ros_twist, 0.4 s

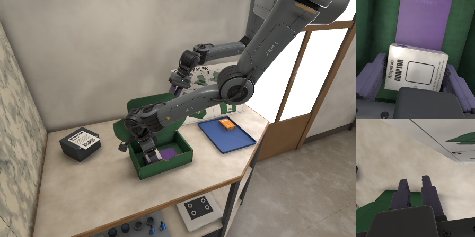R 401 -113 961, 38 23 -90, -81 -38 -44, 20. L 452 175 831, -22 -13 -97, -51 86 0, 85. Base. Camera 308 797 1449, 5 -83 -56, -100 -8 3

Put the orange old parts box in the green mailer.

right_twist: {linear: {x: 0.000, y: 0.000, z: 0.000}, angular: {x: 0.00, y: 0.00, z: 0.00}}
right_gripper: {position: 0.020}
left_twist: {linear: {x: -0.009, y: -0.007, z: 0.094}, angular: {x: 0.00, y: 0.00, z: 0.00}}
left_gripper: {position: 0.085}
cmd_vel: {linear: {x: 0.000, y: 0.000}, angular: {z: 0.000}}
